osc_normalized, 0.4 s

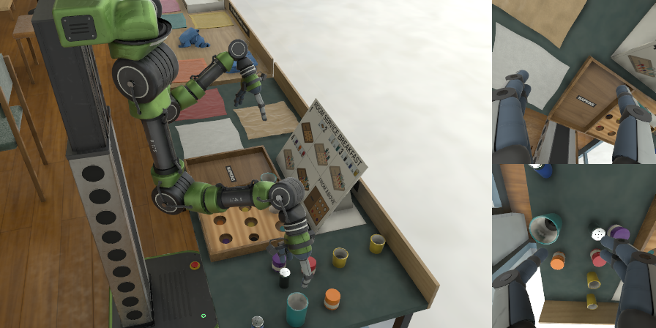R 394 -487 143, 0 1 -100, -21 98 1, 79, tips 0 -49 145, 12 48 147, -12 48 147. L 447 252 193, 0 0 -100, 50 -87 0, 126, tips 0 75 145, 12 -74 147, -12 -74 147. Base. Camera 101 -1199 1135, 17 76 -63, 97 -22 -1

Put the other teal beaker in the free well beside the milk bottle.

[-0.040, -0.238, -0.280, -0.006, 0.000, -0.118, -0.30, 0.000, -0.011, 0.000, 0.000, 0.000, 0.000, 0.000, 0.000, 0.000, 0.000, -0.002, 0.001, 0.000, 0.000, 0.000, -1.00, 0.000, 0.000, 0.000, 0.000, 0.000, 0.000, 0.000, 0.000, 0.000, 0.000, 0.000, 0.000]
